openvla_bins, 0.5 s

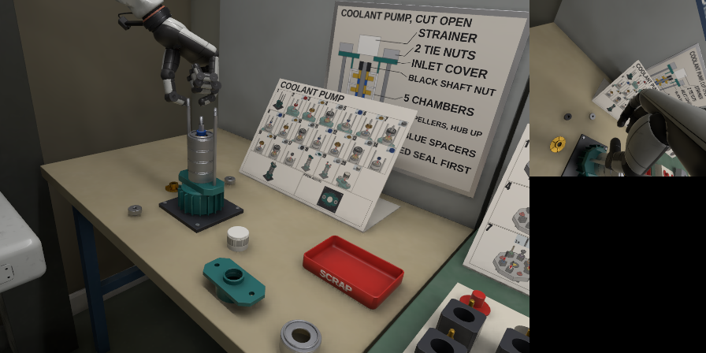R -170 -168 900, 6 99 12, 81 -12 58, 14, tips 24 41 155, 25 91 157, 9 62 105, -14 57 94, -30 55 84. Base. Camera 457, 7 -91 -41

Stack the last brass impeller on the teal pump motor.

85 200 157 107 189 130 26 128 128 128 128 128 128 128 128 128 128 128 128 128 128 128 128 128 128
